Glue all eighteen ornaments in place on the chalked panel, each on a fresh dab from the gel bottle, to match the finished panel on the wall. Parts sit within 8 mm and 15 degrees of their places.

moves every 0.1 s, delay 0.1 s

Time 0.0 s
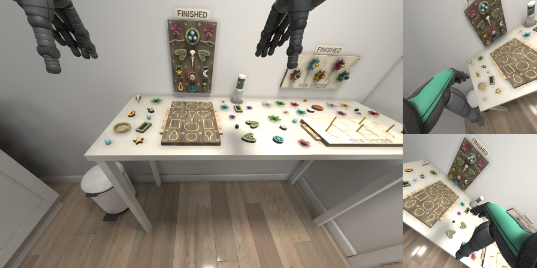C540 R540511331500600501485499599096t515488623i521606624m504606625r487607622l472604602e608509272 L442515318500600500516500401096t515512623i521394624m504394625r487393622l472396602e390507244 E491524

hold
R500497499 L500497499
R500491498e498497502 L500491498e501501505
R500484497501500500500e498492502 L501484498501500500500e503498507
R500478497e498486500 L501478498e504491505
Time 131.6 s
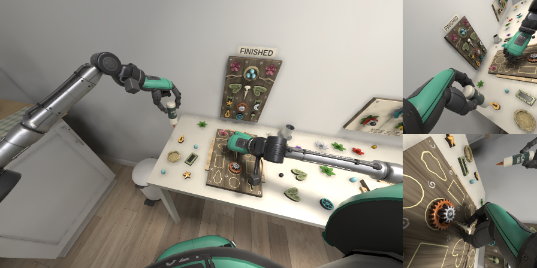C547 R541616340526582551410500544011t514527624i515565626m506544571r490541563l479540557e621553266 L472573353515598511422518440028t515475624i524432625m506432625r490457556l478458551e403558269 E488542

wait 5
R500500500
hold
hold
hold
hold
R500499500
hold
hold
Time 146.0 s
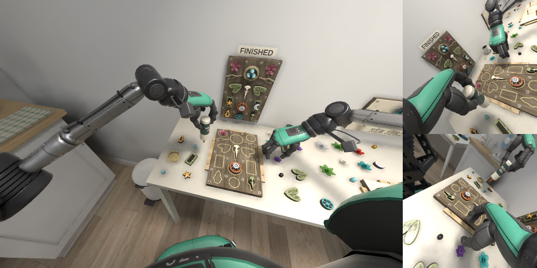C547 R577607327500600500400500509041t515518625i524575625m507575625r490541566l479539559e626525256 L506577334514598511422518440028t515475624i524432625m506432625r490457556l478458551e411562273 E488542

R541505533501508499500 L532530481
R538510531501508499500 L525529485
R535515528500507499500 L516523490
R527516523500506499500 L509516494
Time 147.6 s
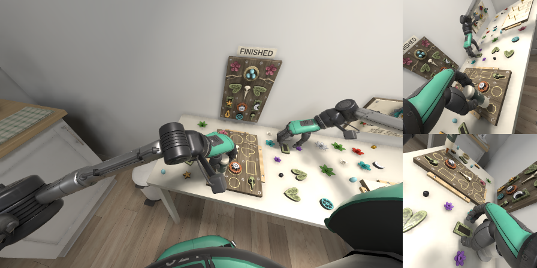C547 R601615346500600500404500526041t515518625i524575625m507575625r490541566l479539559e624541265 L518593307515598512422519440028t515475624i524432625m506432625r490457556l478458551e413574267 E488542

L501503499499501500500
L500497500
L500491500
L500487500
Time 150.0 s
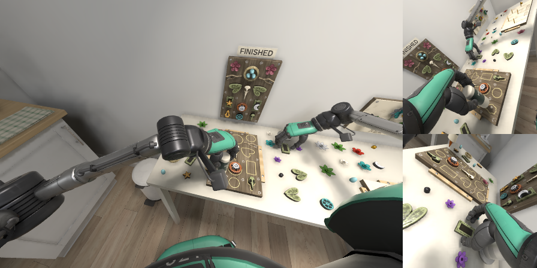C547 R600619347500600500403500523041t515518625i524575625m507575625r490541566l479539559e623544266 L519588307515598511422518440028t515475624i524432625m506432625r490457556l478458551e414572269 E488542

R500505500
R500505500
R500505500
R500500500
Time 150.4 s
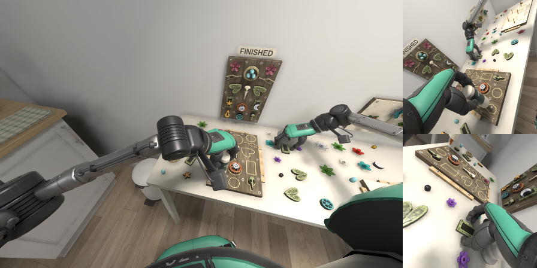C547 R600621347500600500403500523042t515518625i524575625m507575625r490541566l479539559e623545267 L519588307515598511422518440028t515475624i524432625m506432625r490457556l478458551e414572269 E488542

hold
hold
hold
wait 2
Rt499507500i500496500m500495500
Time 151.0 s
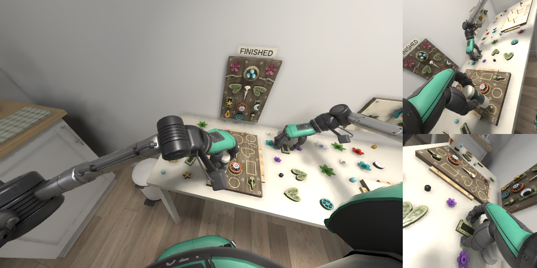C547 R600621347500600500403500523042t515518625i524575625m507575625r490541566l479539559e623545267 L519588307515598511422518440028t515475624i524432625m506432625r490457556l478458551e414572269 E488542

Rt500512500i500490500m500489500
Rt500513500i500489500m500488500
R499500500t500503499i500499500m500499499
Rt500505498m500500498r500500498l500500499
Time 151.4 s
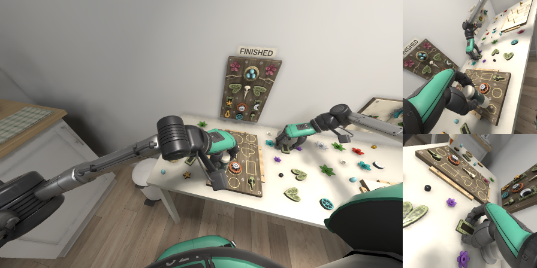C547 R600621347500600500403500523029t515524626i524568626m507568626r490541566l479539559e623545267 L519588307515598511422518440028t515475624i524432625m506432625r490457556l478458551e414572269 E488542

Ri499501499r500500497l500500498
Rt500508499i499497500m500496500r500500497l500500497
Ri499496500r500500497
hold
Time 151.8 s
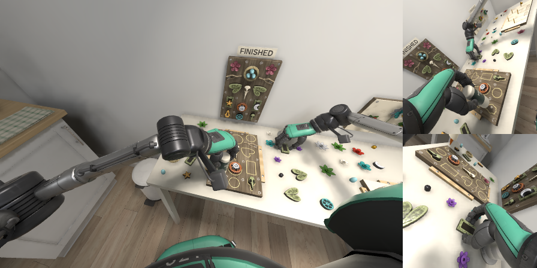C547 R600621347500600500403500523029t515525625i524570626m507569626r490540563l479539557e623545267 L519588307515598511422518440028t515475624i524432625m506432625r490457556l478458551e414572269 E488542

hold
Rr500501499l500501499
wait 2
R500493500 L496496497
R498484499 L492493493
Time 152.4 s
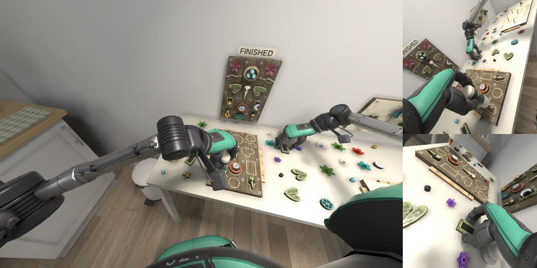C547 R600621347500600500403500523029t515525625i523569626m507569626r490541561l478540555e623545267 L518588307515598511422518440028t515475624i524432625m506432625r490457556l478458551e414572269 E488542

R486476496 L484491486
R472474493 L479492481
R458481493500499500500 L481495483
R449490495 L487498488
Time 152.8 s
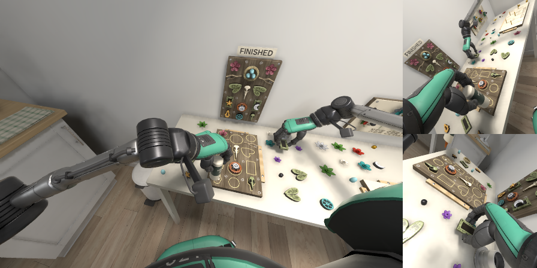C547 R592611345500600500403500523029t515525625i523569626m507569626r490541561l478540555e624540264 L512585301515598511422518440028t515475624i524432625m506432625r490457556l478458551e408571265 E488542

R446497498 L494500495
R446500500500499500500
R445500497
R446499492 L500499500
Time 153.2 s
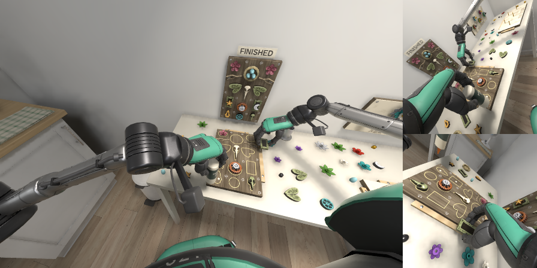C547 R565610343500600500402500522029t515525625i523569626m507569626r490541561l478540555e623544267 L509585298515598511422518440028t515475624i524432625m506432625r490457556l478458551e405571262 E488542

R447499486500499500500
R448499482t501506499i500497499m499495498
R450499479500499501500
R451500476
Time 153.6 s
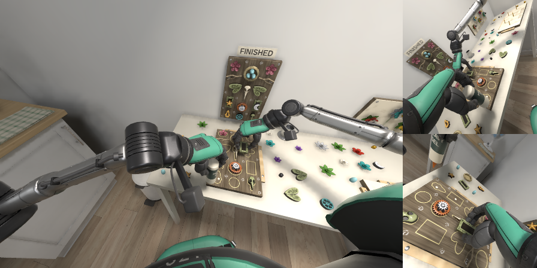C547 R545610338501600500402501521029t515525625i524569626m506568626r490541561l478540555e621549270 L509585298515598511422518440028t515475624i524432625m506432625r490457556l478458551e405571263 E488542

R453500476500499500500e492512510
R457499478
R468499484
R480500489
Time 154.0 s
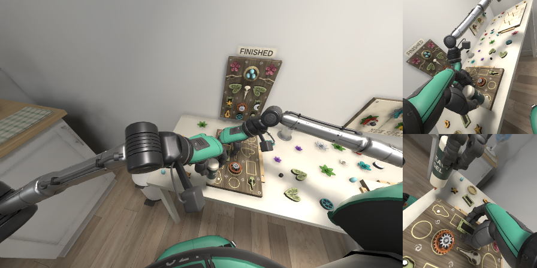C547 R525610328500600500402500520029t515525625i524569625m506568625r490541561l478540555e617555275 L509585298515598511422518440028t515475624i524432625m506432625r490457556l478458551e405571262 E488542

R491500495
Rt499507498m500497499
hold
hold
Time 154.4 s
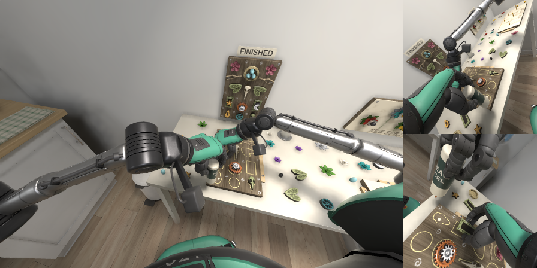C547 R522610326500600500402500520029t515525625i524569625m506568625r490541561l478540555e615557276 L509585298515598511422518440028t515475624i524432625m506432625r490457556l478458551e405571262 E488542

R500499500
hold
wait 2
R500502500
R499504500
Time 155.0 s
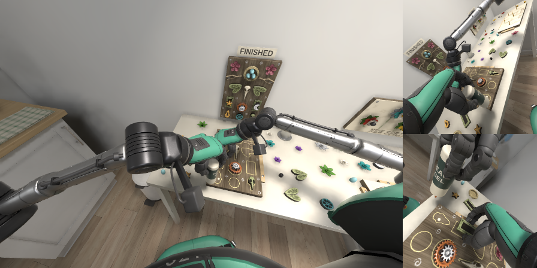C547 R522610326500600500402500520029t514525624i524569625m506569626r490541561l478540555e615557276 L509585298515598511422518440028t515475624i524432625m506432625r490457556l478458551e405571262 E488542

R499507500
R500509500
R500510500
R500509500
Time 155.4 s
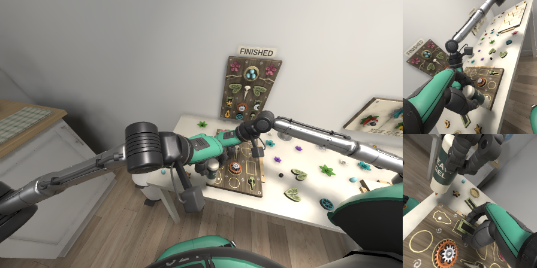C547 R522614326500600500402500520029t514525624i524569625m506569626r490541561l478540555e614559276 L509585298515598511422518440028t515475624i524432625m506432625r490457556l478458551e405571262 E488542

R500507500
R500505500t501505499m500497499
Rt500502500i500499500m500499500
Rt500499500i500501500m500501500
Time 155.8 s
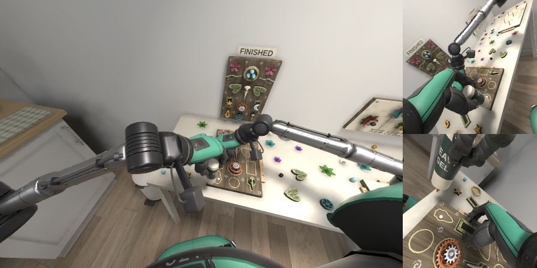C547 R522616326500600500402500520029t515524624i524569625m506569626r490541561l478540555e614560276 L509585298515598511422518440028t515475624i524432625m506432625r490457556l478458551e405571262 E488542

Rt500499500i500502500m500502500
Rt500498500i500502500m500502500
Rt500498500i500503500m500503500
Ri500502500r500500501
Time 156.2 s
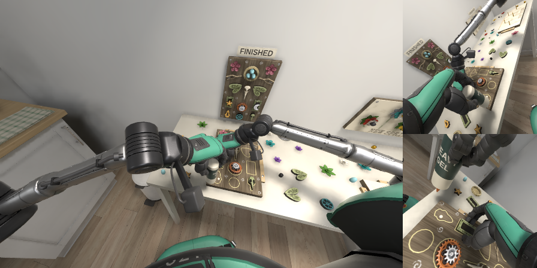C547 R522616326500600500402500520033t514522625i524571625m506571626r490541561l478540555e614560276 L509585298515598511422518440028t515475624i524432625m506432625r490457556l478458551e405571262 E488542

Ri500501500r500500502l500500502
Rl501499503
Rt501500500r500500502
Rr500500502l500499502
hold
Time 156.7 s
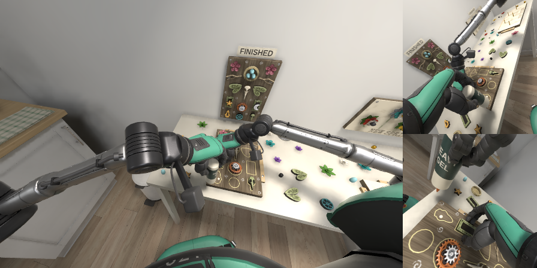C547 R522616326500600500402500520036t515521625i524572625m506573626r490541564l479539558e614560276 L509585298515598511422518440028t515475624i524432625m506432625r490457556l478458551e405571262 E488542

Rr500500502l500500501
R500499500r500499501
R501493500r500499501
R504486503t500502500i500498500m500497500
R517485513t500505499m500497499r500500499
R530489524t500502500i500498500r499500500
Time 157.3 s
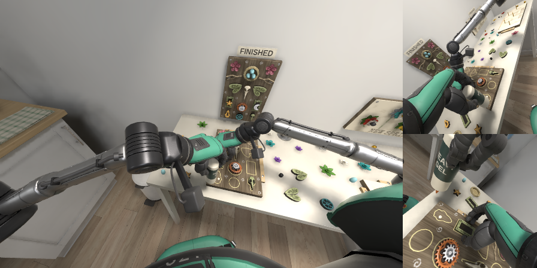C547 R522613327500600500402500520035t515522625i524572625m506572626r490540566l479539559e614558276 L509585298515598511422518440028t515475624i524432625m506432625r490457556l478458551e405571262 E488542

R537495530
R537500529r500500501
R528502522 Lt499491498
R517503514
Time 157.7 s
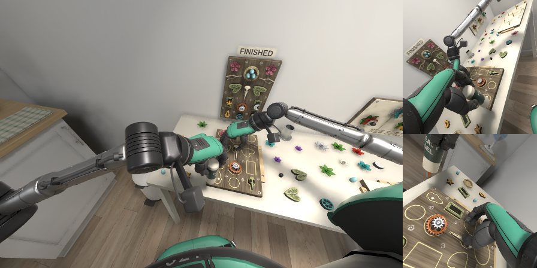C547 R537611338500600500402500520031t515524625i524570625m506570625r490540566l478539559e617555275 L509585298515598511422518440028t515475624i524432625m506432625r490457556l478458551e405571262 E488542

R507502506501499500500
R502501502
R500500500
hold
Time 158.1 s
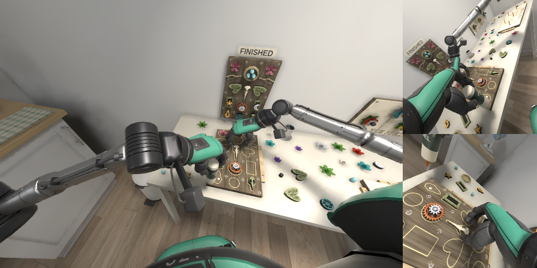C547 R542612342500600500402500519031t515523625i524570625m506570625r490540566l478539559e617555275 L509585298515598511422518440028t514475624i524432625m506431625r490457556l478458551e405571262 E488542

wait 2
R499501499 Lt501491498
R499503498500499500500
R499505498
R500506500500499500500
